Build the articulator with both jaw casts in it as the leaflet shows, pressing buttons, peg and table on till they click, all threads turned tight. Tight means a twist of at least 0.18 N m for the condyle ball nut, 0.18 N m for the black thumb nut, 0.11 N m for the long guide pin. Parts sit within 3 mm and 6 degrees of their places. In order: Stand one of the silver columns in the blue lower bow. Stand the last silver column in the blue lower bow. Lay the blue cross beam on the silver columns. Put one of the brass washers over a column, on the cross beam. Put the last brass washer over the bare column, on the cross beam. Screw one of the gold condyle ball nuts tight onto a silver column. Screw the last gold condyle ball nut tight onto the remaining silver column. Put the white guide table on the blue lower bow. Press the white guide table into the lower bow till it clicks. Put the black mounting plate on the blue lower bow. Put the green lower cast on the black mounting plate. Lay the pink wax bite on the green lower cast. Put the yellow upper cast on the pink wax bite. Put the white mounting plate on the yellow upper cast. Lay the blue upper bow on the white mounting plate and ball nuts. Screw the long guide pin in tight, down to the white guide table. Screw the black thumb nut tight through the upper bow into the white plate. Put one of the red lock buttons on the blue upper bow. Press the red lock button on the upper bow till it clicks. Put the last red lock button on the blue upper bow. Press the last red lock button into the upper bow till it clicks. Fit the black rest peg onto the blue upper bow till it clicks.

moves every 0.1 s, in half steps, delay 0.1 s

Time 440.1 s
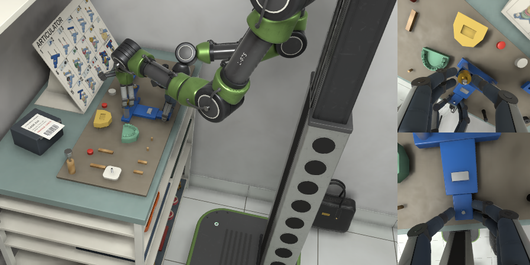C544 R493771556480598504521500598028t500477645i512522646m488522645e591693569 L458752550501600498460502592025t500522646i512480647m488480647e530689480

L502498502502484502500t500497499i500501499m500501499
L504500501500548500500t500492498i500504499m500503499
L504500499500600500500t500489497i500506498m500506498
L504498499500632500500
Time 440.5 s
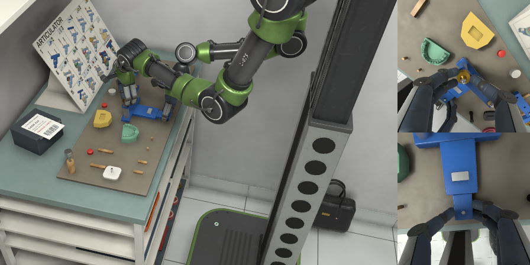C544 R493771556480598504521500598028t500477645i512522646m488522645e591693569 L458752550500600499454501589019t500519645i512484646m488483646e532690479

L504498499502648500500t500490497i500506498
L504498501504654499500i500507498
L502496502504658497500
L502496500504658497500i500508497
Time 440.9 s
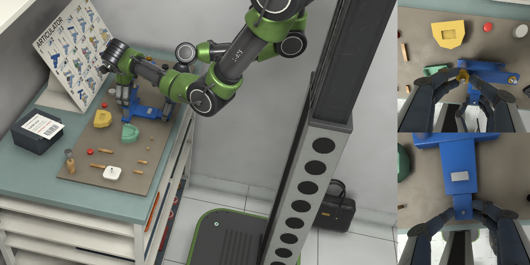C544 R493771556480598504520500598028t500477645i512522646m488522645e591693569 L459753550500600498529502596016t500517645i512483646m488486645e524687483

L500496500504660497500t500491497i500512496m500503499
L502496500501658496500
L504494499499642496500t500495498i500505498m500503499
L506494499499602496500t500499500i500500501m500501500
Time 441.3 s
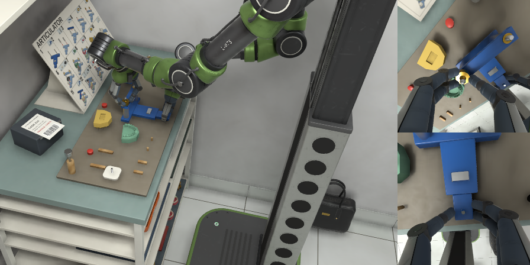C544 R493771556480598504521500598028t500477645i512522646m488522645e591693569 L458753550499600500591501541015t500517645i512484646m488486645e512679491

L504494501500542498500t500501500i500498500m500498500
L504496501500466498500t500502500i500498500m500496500
L502498502500406500500t500502500m500497500
L502498500500368500500
